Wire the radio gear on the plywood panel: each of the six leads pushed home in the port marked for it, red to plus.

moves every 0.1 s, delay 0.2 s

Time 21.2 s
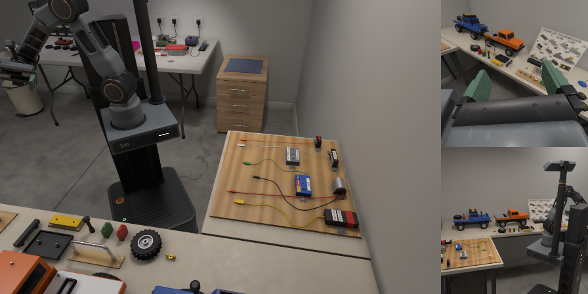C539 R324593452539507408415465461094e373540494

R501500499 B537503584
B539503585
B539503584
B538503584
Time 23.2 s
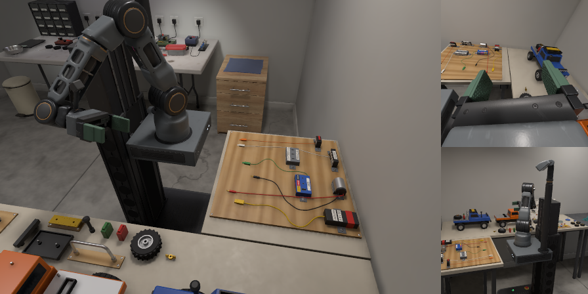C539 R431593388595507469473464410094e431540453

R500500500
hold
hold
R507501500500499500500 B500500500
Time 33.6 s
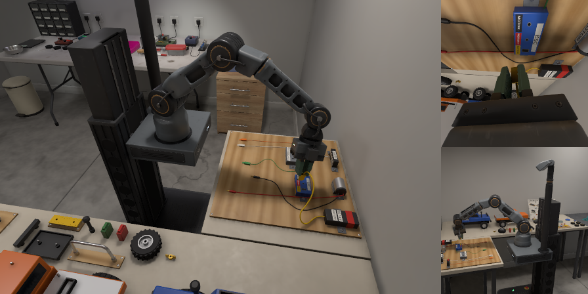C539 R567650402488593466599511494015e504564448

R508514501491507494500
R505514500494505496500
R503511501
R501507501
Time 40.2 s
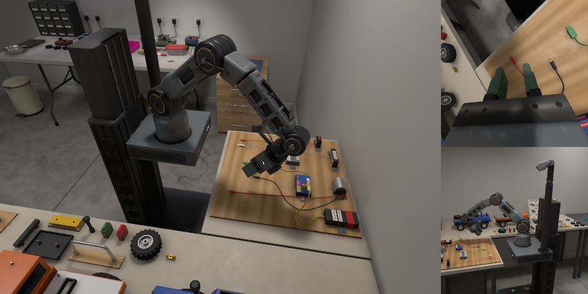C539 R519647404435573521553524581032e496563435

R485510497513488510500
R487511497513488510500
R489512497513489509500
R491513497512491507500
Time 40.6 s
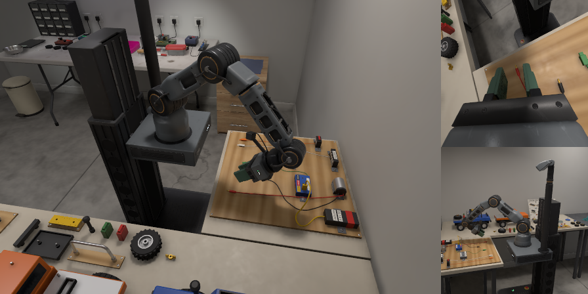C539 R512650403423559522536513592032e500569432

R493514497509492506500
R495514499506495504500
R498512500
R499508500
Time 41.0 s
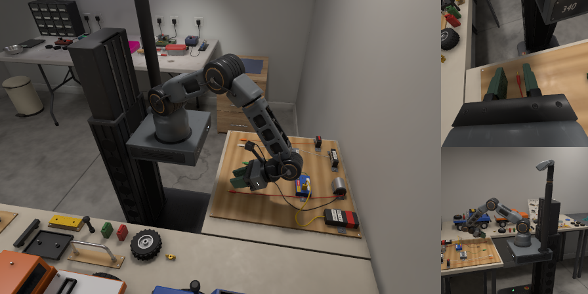C539 R509656402415548520523501597032e503576430

R500503500500500500500
R500500500
hold
R500500500500500500486
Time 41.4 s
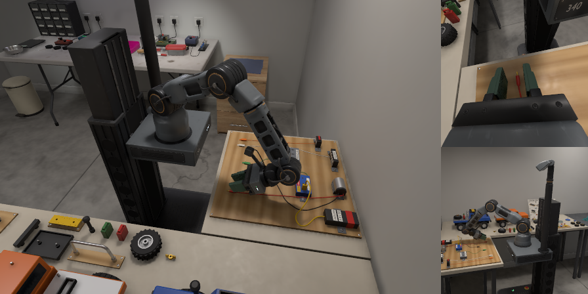C539 R508659402414547520523500597032e504577429

R500504500
R500509501500499500500
R500515501
R500517500
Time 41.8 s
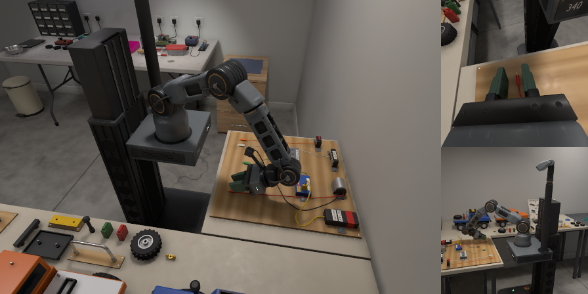C539 R508660402414547520522500597019e504578429

R500515500
R499510500
R500505500
R500503500
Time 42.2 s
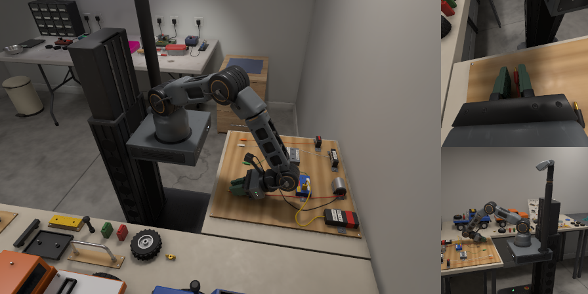C539 R508667402414547519522500598018e506582428

hold
R500501500500500500482
hold
hold
hold
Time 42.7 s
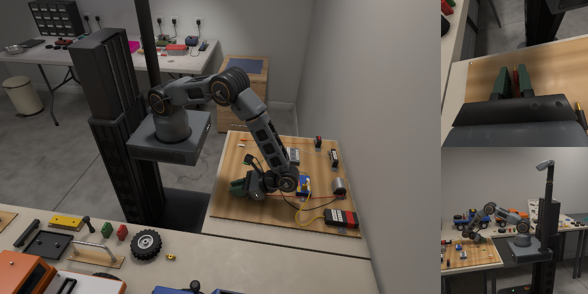C539 R508667402414547519522500598018e506582428

hold
hold
hold
hold
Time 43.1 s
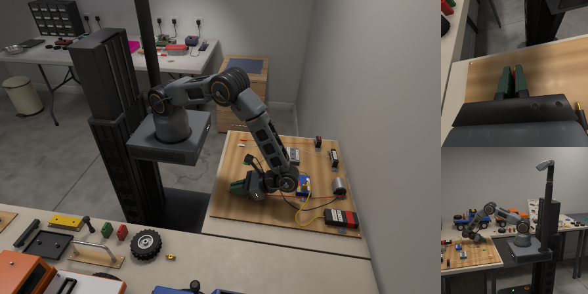C539 R508667402414547519522500598007e506582428

R503496500
R506490500499500498500
R511483500498499493500
R514480500498499488500
R518481500497500484500
R520483501497500482500
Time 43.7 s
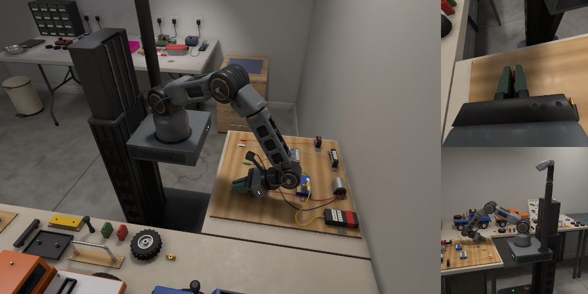C539 R511662402417553518521500598007e504576430

R522484502497500481500
R523484502497500482500
R525486502496500482500
R527487502496500482500
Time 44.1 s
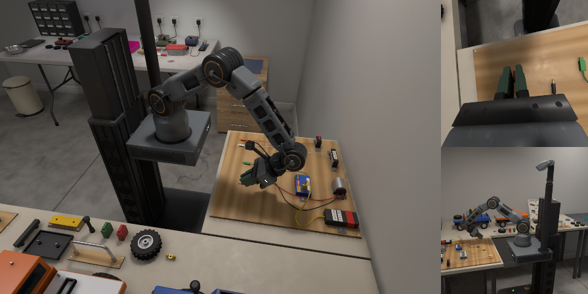C539 R520655402433573515521499598007e499566435

R528488503497500481500
R529489503497500481500
R529491503496499482500
R530492503496499482500
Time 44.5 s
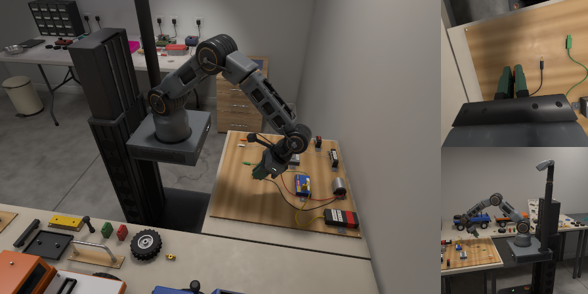C539 R531649403455589510520499598007e495560439

R530494503497500481500
R529495503497500481500
R529497504497500482500
R528499504496500482500
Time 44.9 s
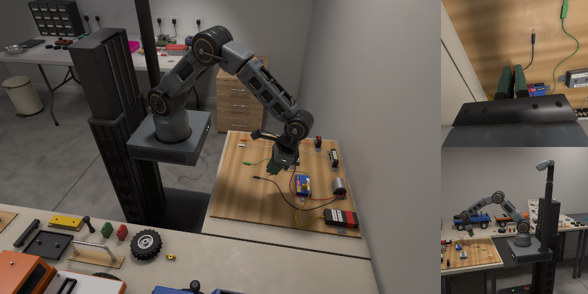C539 R544646404480598505520499598007e493556443

R527502503496500481500
R526503503497499481500
R524505502497499481500
R522507502497500482500
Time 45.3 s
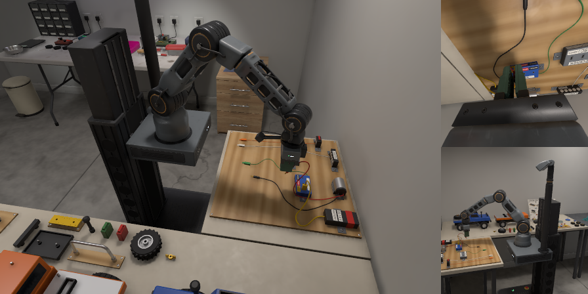C539 R557647406509600499519499598007e491554445

R519509502496500482500
R517511502496500482500
R513514501497500484500
R510516500498500487500
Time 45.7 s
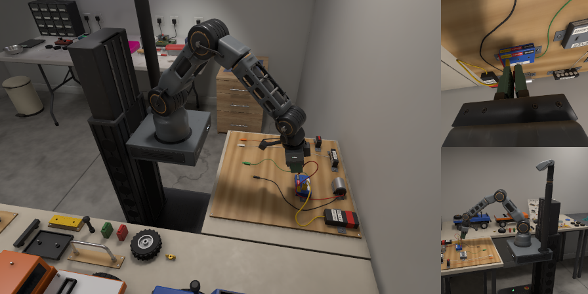C539 R565650407535594494518500598007e491553445

R506515500498500492500
R502512500
R501507500
R500503500
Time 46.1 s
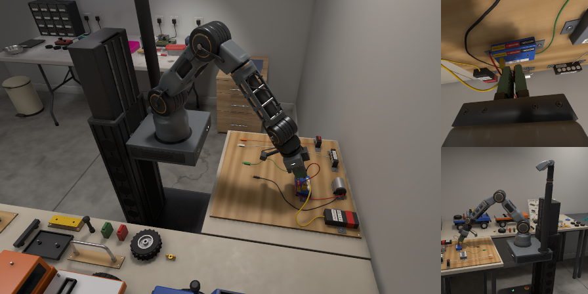C539 R568656407546588491518501598007e493555444

hold
hold
R501503501
R501506502501500499500
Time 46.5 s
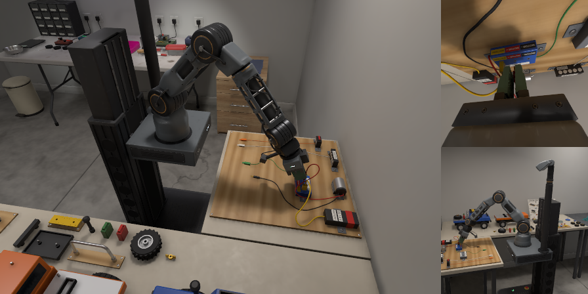C539 R568657407546588491518500598007e493556444

R501507501
R500505500
R500504500
R500505500
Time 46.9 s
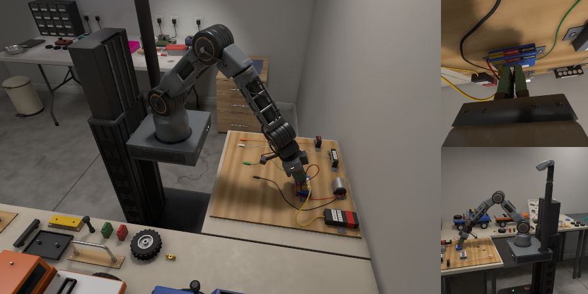C539 R569660407547588492518499598007e494557443

R500507500
R500508500
R500509500
R500511500
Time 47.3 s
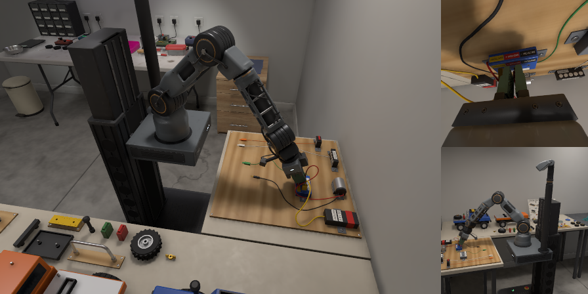C539 R569662407547588492518500598008e495558443

R499513500
R499516500
R499518501
R498520501
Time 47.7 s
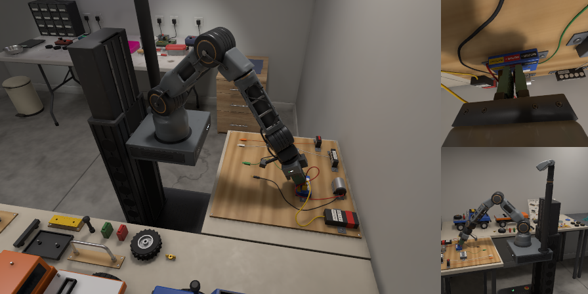C539 R569663407549587491518500598009e496559442

hold
hold
hold
R499512501
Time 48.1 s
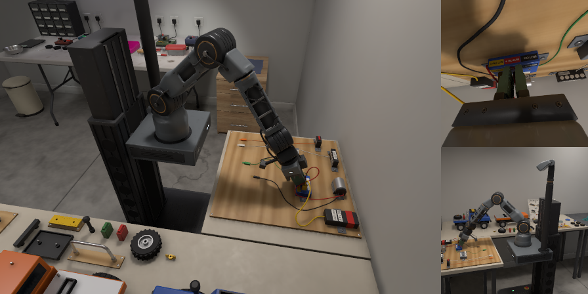C539 R569663407549587491518500598008e496559442

R498506501
R499502501
R499500501
R499499500
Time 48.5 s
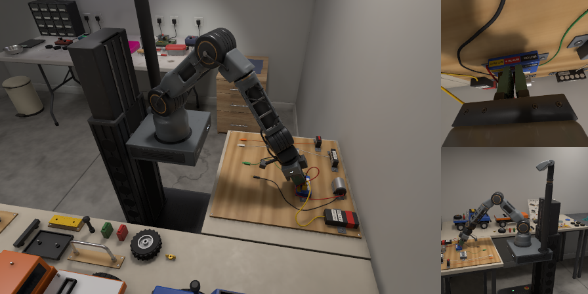C539 R569663407547588492518500598008e496559442

hold
hold
R499499500500500500510
R499499500500500500509
hold
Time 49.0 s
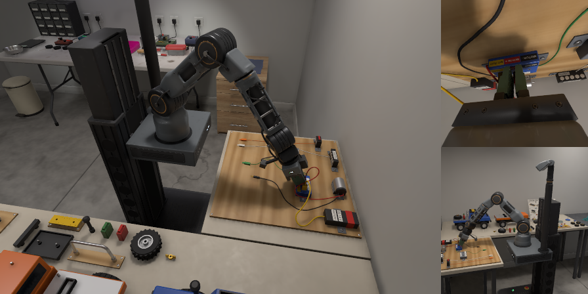C539 R569663407547588492518499598008e496559442

hold
hold
hold
hold
hold
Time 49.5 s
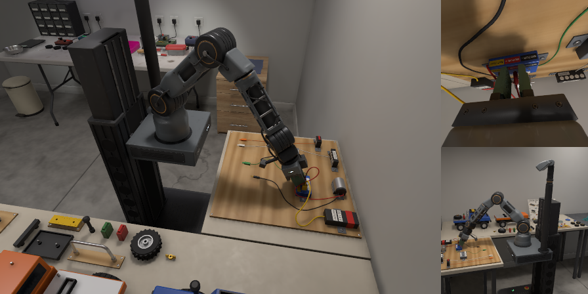C539 R569663407547588492518499598017e496559442

hold
R500498501500500502500
R500496501501500506500
R500494501502499510500
R500493500502500513500
R500494500502500515500
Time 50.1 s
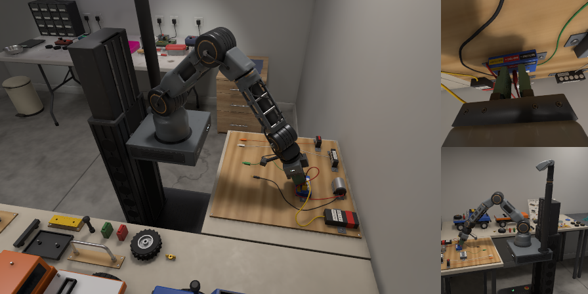C539 R569662407540591493518499598017e496559443

R499495500502500514500
R499497499501500512500
R500497499501500509500
hold
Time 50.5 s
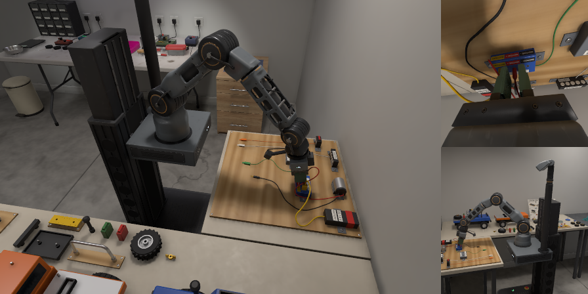C539 R568659407521598496518500598017e499561443

hold
hold
R500500500500500500483
R500500500
hold
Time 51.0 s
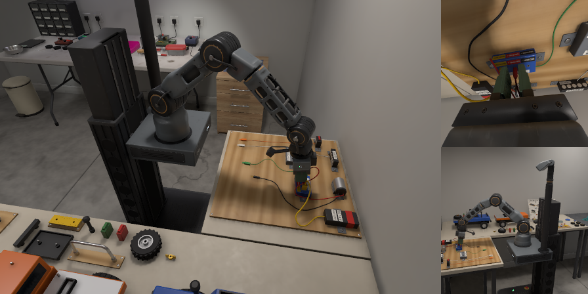C539 R568659407517598496518500598017e500562443

hold
hold
hold
R500502500
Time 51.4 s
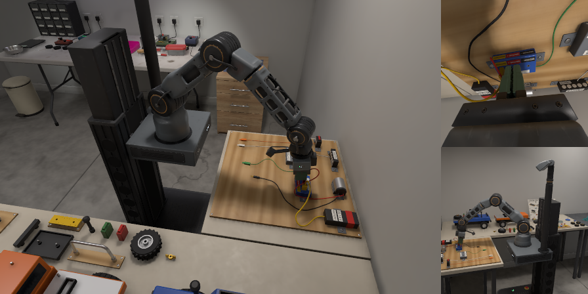C539 R568659407517598496518500598002e500562443

R500506500
R500509500
R499511501
R499514501
R499517501
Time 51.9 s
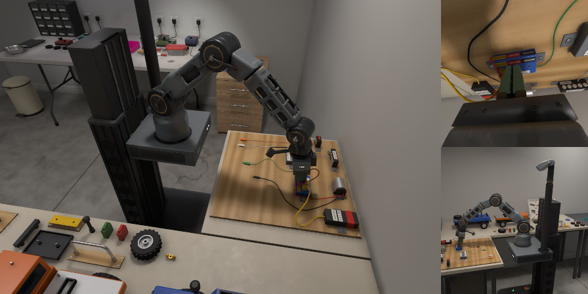C539 R568660407519598496518501598002e500562443

R499517500
hold
R499514500
R499509501
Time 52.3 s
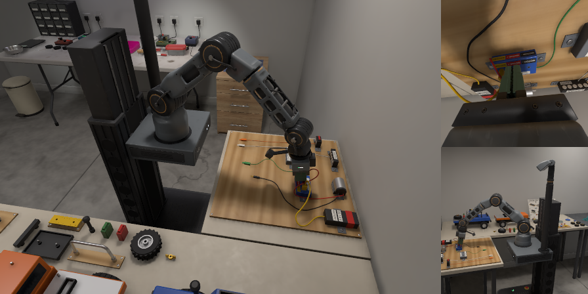C539 R568660407520598496518501598002e500562443

R499504501
R500501501
R500499500
hold
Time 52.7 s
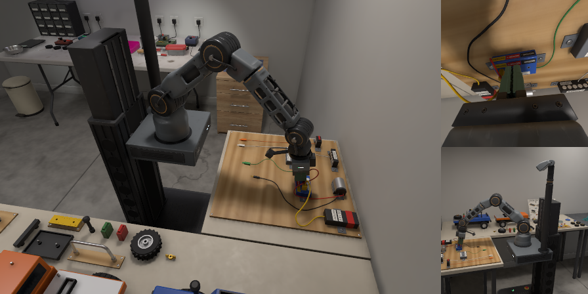C539 R568660407518598496518500598002e500562443

hold
hold
R500501500500500500515
hold
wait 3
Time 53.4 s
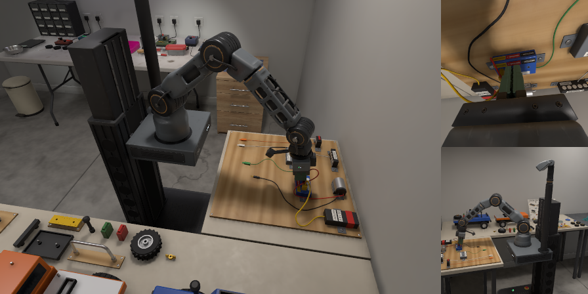C539 R568660407518598496518500598002e500562443

hold
hold
hold
hold
hold
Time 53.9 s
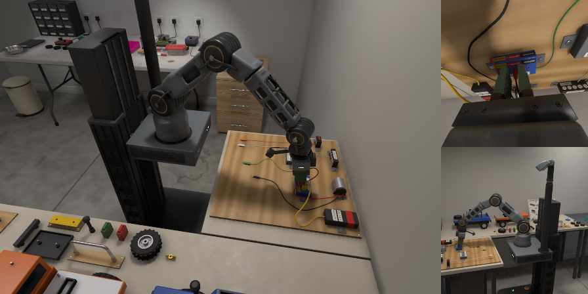C539 R568660407517598496518500598017e500562443

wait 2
R499494500
R498487501500500501500
R493478502501501505500
R488475504502501510500
R485476505504501515500
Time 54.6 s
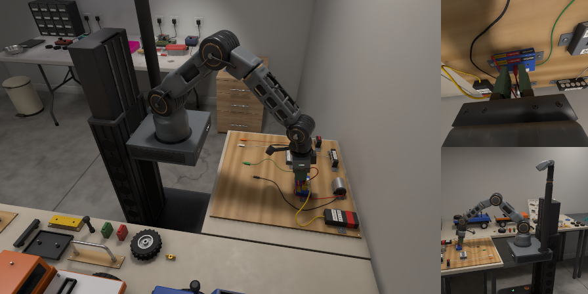C539 R567655407515599497518500598017e498560444

R484481505504501517515
R482485505504502518500
R479487506504502519500
R478490507505502519500
